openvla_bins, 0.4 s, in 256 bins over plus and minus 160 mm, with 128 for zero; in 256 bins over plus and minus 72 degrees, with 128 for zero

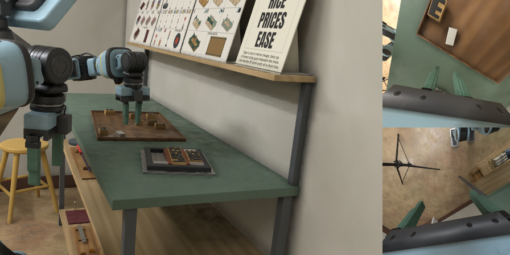R -290 83 866, -8 97 22, 5 -21 98, 110. L -211 -24 1533, -7 97 22, 83 -7 56, 34. Base. Camera 410, 8 -97 -22

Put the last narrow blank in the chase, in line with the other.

128 128 128 128 128 128 255 101 133 163 128 129 129 78 128 128 128
